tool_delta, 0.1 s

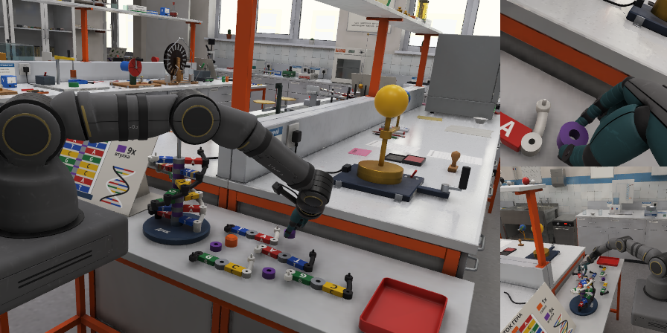R 137 445 1002, -37 90 22, 52 1 86, 13, tips 13 21 104, 13 55 106, 5 38 53. Base. Camera 487, 2 27 96, 100 -7 0

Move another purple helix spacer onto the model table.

R498501500499500500487t501516495i502483495m500500500 B500500500
